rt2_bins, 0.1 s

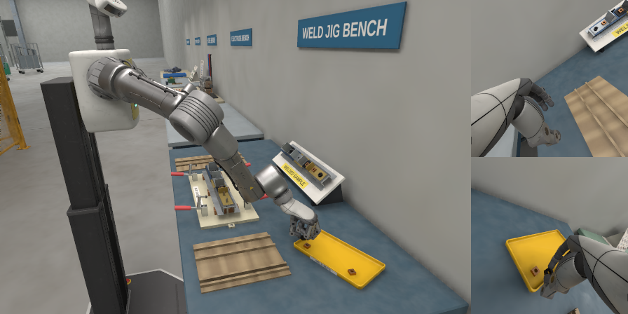R 634 -496 43, 1 -1 -100, 79 -62 2, 4, tips 17 37 122, 18 66 123, 7 48 68, -11 46 60. L 492 500 187, 0 0 -100, -100 -8 0, 50, tips 13 -18 134, 26 -83 136, 7 -84 136, -11 -44 71. Base. Camera 247 -1246 649, 21 91 -36, 97 -23 -3

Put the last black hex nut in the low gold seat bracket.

0 118 142 132 128 128 145 255 128 128 128 128 128 128 128 128 128 128 128 128 128 128 128 128 128 128 133 128 128 128 128 128 128 128 128 128 128 128 128 128 128 128
